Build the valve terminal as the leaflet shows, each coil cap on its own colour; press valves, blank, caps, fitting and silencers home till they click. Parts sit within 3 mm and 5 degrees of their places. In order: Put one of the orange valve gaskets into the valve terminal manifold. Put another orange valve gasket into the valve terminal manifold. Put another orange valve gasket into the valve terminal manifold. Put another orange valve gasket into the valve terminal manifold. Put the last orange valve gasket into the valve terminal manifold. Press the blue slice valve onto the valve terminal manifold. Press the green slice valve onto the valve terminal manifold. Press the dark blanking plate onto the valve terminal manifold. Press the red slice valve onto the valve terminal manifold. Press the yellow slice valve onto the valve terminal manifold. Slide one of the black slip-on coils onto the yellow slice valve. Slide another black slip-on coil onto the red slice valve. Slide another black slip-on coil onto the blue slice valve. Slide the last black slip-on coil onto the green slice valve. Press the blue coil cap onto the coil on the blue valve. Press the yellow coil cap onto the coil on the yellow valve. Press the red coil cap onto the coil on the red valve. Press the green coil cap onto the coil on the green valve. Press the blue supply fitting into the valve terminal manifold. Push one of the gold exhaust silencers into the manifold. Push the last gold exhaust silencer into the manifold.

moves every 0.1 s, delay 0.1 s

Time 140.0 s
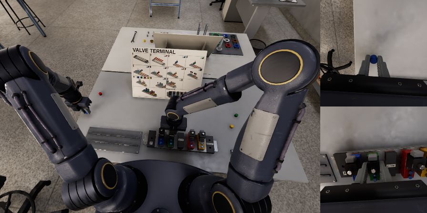C557 R513666319500600500600500491027e559546302 L392673355500600500600500490017e416553309 E506557

L502455500
L501465500
L500477499
L500488499
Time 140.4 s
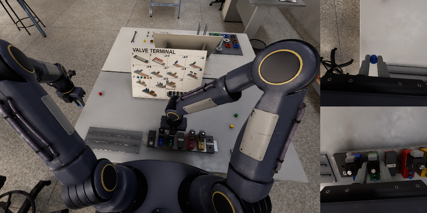C557 R513666319500600500600500491027e558546302 L392656356500600500600500490017e419546302 E506557

hold
L501499499
hold
R501499499
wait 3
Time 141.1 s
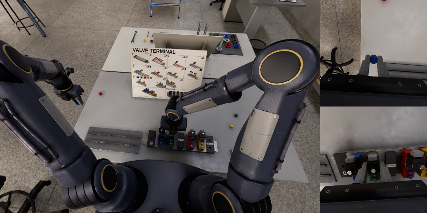C557 R513666319500600499600500491027e559546302 L392654355500600500600500490017e419546301 E506557

R501500499500500500515
hold
hold
hold
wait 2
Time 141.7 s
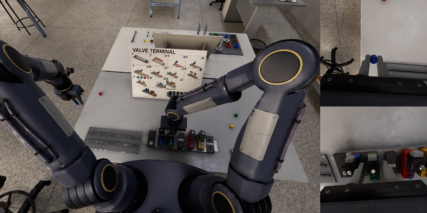C557 R513666319500600499600500491042e559546302 L392654355500600500600500490017e419546301 E506557

R500498499
R500492499 L510498496
R501484499 L521498492
R510474500 L537497487
R521467503500500500489 L550496483
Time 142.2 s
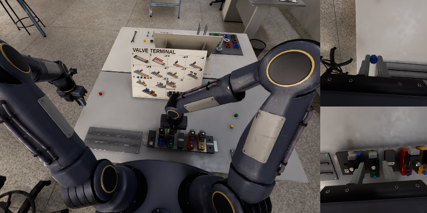C557 R515659319500600499600500491042e563543297 L401654352500600500600500490017e422542298 E506557

R539478506 L558495481
R556497509 L560496480
R564509511 L559497480
R566512511 L561496479
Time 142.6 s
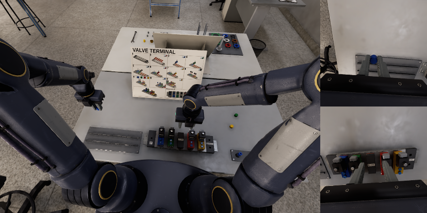C557 R536656324500600499600500491031e577541288 L426653345499600500600501490017e429536291 E506557

R564511510 L560496479
R564511511 L559496480
R564511511501501499500e525509492 L559496480
R566511511 L561496479
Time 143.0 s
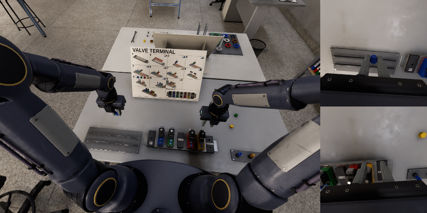C557 R560660328500600499600500491031e585542284 L449651337499600500599501490017e434534288 E506557

R565511511 L560497479
R565512511 L561497479
R559516510 L561497480
R549520508 L560497479
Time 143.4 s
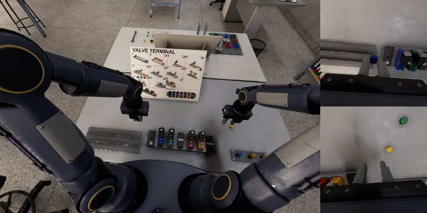C557 R591667334500600499599500490031e597549283 L479650328499600500599501490017e447532288 E506557

R530522505 L555502481
R511520501 L549508483
R500512500 L532513489
R497503500 L514515495
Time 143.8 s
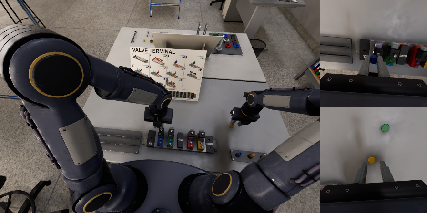C557 R599675335500600500600500490031e601555287 L499653321499600500599501490017e460533290 E506557

L503511498
hold
hold
hold
